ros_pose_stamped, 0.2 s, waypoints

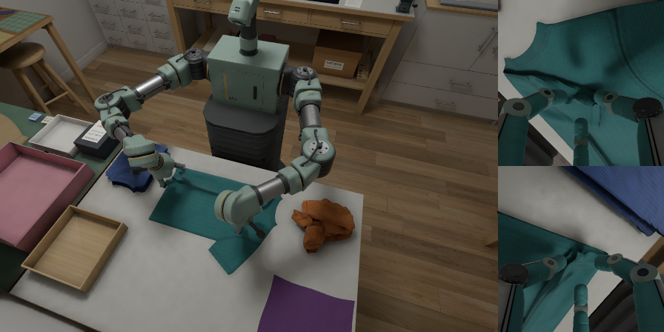R 442 -174 51, -36 0 -93, -93 1 36, 39, tips 0 -28 147, 23 14 147, -23 13 146. L 528 140 56, -36 0 -93, 93 -1 -36, 37, tips 0 27 146, 23 -14 146, -23 -13 147. Base. Camera 885 267 863, -56 -17 -81, -29 96 0
right_pose: {position: {x: 0.4423, y: -0.1744, z: 0.0515}, orientation: {x: 0.693, y: -0.698, z: -0.128, w: 0.128}}
right_gripper: {position: 0.0388}
right_thumb: {thumb_x: 0.0000, thumb_y: -0.0285, thumb_z: 0.1471}
right_index: {index_x: 0.0233, index_y: 0.0135, index_z: 0.1468}
right_middle: {middle_x: -0.0232, middle_y: 0.0133, middle_z: 0.1465}
left_pose: {position: {x: 0.5277, y: 0.1403, z: 0.0558}, orientation: {x: -0.698, y: -0.692, z: 0.130, w: 0.130}}
left_gripper: {position: 0.0372}
left_thumb: {thumb_x: 0.0000, thumb_y: 0.0266, thumb_z: 0.1465}
left_index: {index_x: 0.0229, index_y: -0.0135, index_z: 0.1462}
left_middle: {middle_x: -0.0232, middle_y: -0.0132, middle_z: 0.1466}
base: {forward: 0.0000, left: 0.0000, turn_left: 0.000}

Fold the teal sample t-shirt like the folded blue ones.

right_pose: {position: {x: 0.4673, y: -0.1736, z: 0.0598}, orientation: {x: 0.697, y: -0.703, z: -0.098, w: 0.098}}
right_gripper: {position: 0.0383}
right_thumb: {thumb_x: 0.0000, thumb_y: -0.0269, thumb_z: 0.1469}
right_index: {index_x: 0.0236, index_y: 0.0135, index_z: 0.1468}
right_middle: {middle_x: -0.0228, middle_y: 0.0132, middle_z: 0.1468}
left_pose: {position: {x: 0.5526, y: 0.1394, z: 0.0655}, orientation: {x: -0.703, y: -0.697, z: 0.099, w: 0.100}}
left_gripper: {position: 0.0374}
left_thumb: {thumb_x: 0.0000, thumb_y: 0.0262, thumb_z: 0.1464}
left_index: {index_x: 0.0230, index_y: -0.0137, index_z: 0.1462}
left_middle: {middle_x: -0.0229, middle_y: -0.0129, middle_z: 0.1466}
base: {forward: -0.0001, left: 0.0002, turn_left: 0.000}
